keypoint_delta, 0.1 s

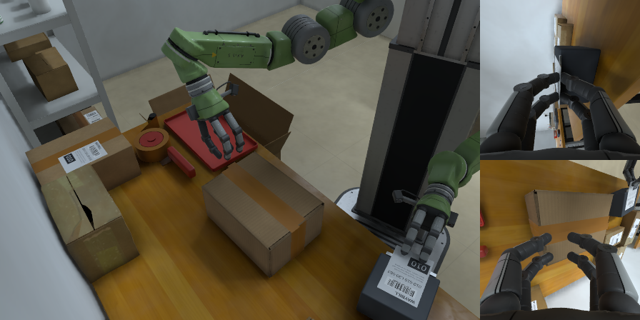R -72 606 678, 32 87 -38, 56 -50 -66, 24, tips 18 -20 146, 18 20 147, -18 20 147, -18 -20 146. L 312 710 439, -57 14 -81, 8 99 11, 0, tips 19 5 146, 18 -7 146, -18 -7 146, -18 5 146. Base. Camera 1536, -5 69 73, 100 7 0

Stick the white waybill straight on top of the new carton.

R500500500502498497497502503t500500499i500500500m500500500r500500500 L503498503500499500500499500t500489494i500517491m500515493r500485492 B500500500
